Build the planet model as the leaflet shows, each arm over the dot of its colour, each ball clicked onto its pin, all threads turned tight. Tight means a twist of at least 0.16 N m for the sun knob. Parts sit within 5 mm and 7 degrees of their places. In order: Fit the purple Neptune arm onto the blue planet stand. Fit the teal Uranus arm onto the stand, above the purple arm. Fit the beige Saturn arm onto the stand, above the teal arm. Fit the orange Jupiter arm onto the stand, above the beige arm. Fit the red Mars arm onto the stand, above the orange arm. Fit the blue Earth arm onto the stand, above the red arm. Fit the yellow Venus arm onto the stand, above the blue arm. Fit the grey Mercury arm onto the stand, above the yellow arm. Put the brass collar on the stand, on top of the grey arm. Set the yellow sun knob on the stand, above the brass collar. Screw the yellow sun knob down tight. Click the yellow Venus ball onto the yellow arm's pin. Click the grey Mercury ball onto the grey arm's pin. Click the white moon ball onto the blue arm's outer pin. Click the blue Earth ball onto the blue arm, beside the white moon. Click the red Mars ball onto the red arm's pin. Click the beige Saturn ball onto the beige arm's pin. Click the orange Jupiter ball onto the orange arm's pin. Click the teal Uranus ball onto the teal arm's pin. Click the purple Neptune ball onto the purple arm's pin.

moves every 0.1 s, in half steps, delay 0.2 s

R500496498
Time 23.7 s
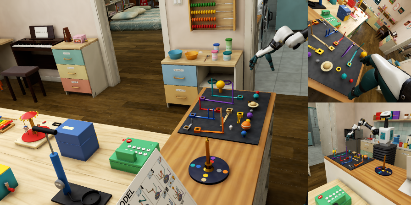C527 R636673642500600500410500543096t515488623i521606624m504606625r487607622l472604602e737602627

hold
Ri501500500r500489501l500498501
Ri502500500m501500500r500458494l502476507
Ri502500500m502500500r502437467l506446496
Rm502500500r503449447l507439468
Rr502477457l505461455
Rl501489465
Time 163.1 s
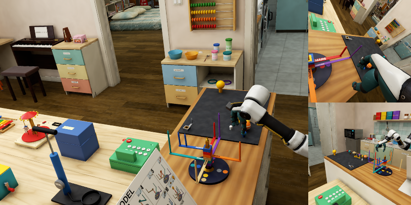C527 R572683517499600501477499597050t515515624i524580626m507580625r490540566l478539560e631676448

B498449527
B497448528
B497448528
B498450527
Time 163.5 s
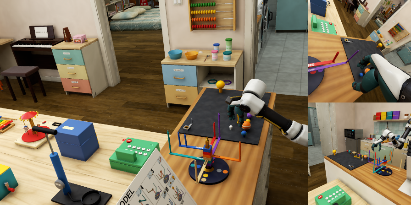C527 R572683529499600501469499595050t515515624i524580626m507580625r490540566l478539560e636676465

B499452526
B498454525
B498457523
B498462521
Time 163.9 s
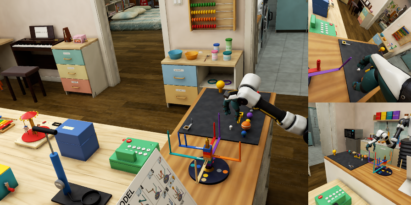C527 R570685547499600500461500592050t515515624i524580626m507580625r490540566l478539560e639677485

B498466518
B498471515
B498476513
B499481510
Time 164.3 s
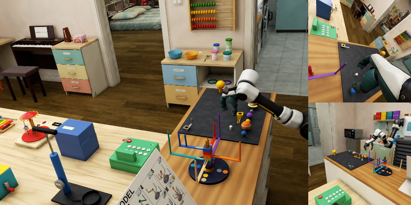C527 R569683552499600501455499589050t515515624i524580626m507580625r490540566l478539560e641677497

B499487506
hold
B500499501
B499497502
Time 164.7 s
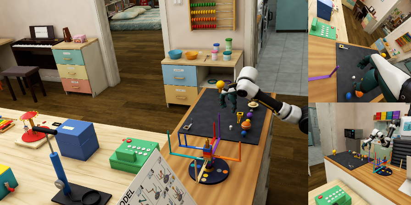C527 R570683557498600501453499588050t515515624i524580626m507580625r490540566l478539560e641677501

B497492505
B494487508
B492482511
B491477513
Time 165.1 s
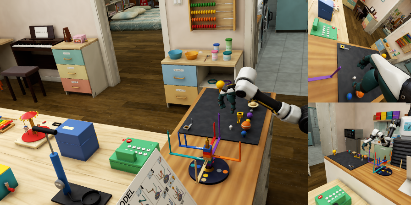C527 R568683556499600501452499588050t515515624i524580626m507580625r490540566l478539560e640676503

B490473515
B488471517
B486468519
B486466521
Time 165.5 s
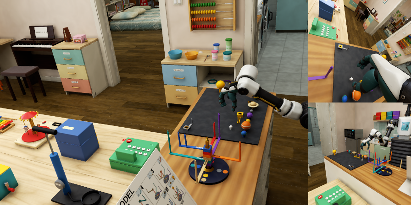C527 R570683562499600501449499586050t515515624i524580626m507580625r490540566l478539560e643676510

B485463522
B484461523
B483459524
B483458525
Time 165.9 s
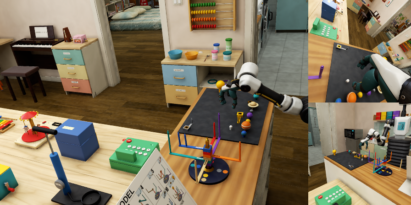C527 R572683568499600501444499583050t515515624i524580626m507580625r490540566l478539560e648676521

B483458525
B483458524
B483458524
B483460524
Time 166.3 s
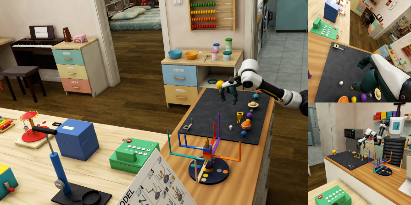C527 R574683576499600500438499578050t515515624i524580626m507580625r490540566l478539560e653676535

B484461523
B485463522
R504500511500500500500 B486465521
B486467520
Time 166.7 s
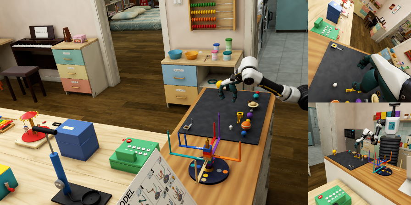C527 R574683583499600501432499573050t515515624i524580626m507580625r490540566l478539560e659676553

B487470517
B489473515
R500496490 B491477513
B492481512
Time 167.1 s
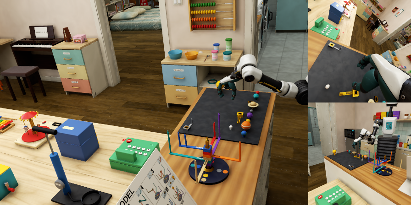C527 R576684593499600501428499569050t515515624i524580626m507580625r490540566l478539560e662676567

B494486509
B496490506
B497494503
hold
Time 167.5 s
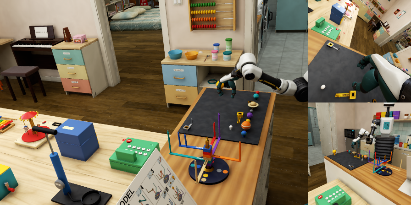C527 R575684594499600501426499567050t515515624i524580626m507580625r490540566l478539560e663676571

hold
hold
hold
hold
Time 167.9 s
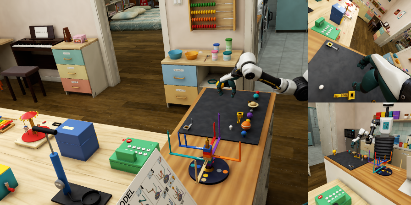C527 R576684596499600501425499567050t515515624i524580626m507580625r490540566l478539560e663676572

hold
hold
hold
hold
